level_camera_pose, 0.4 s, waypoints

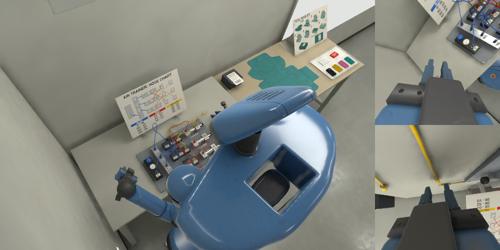R 244 1544 1056, -48 70 53, -74 0 -67, 33. L -260 1280 524, -18 74 65, 81 49 -33, 22. Base. Camera 1586, 3 85 53, 100 -4 0
R561886514452570553426500433033 L435820381482574565581549467022 B500500500

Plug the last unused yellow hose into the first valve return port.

R560889514446562558427500432023
